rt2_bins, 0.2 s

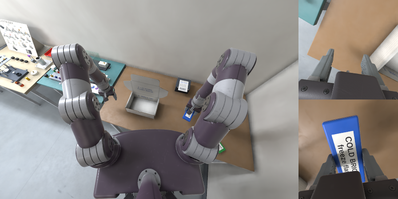R 325 -316 98, 0 0 -100, -56 -83 1, 57. L 439 272 130, 0 0 -100, 4 -100 0, 60. Base. Camera 9 -3 853, 49 -2 -87, -3 -100 0

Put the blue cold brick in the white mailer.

0 126 169 137 129 127 179 127 128 128 128 128 128 128 91 128 128 128
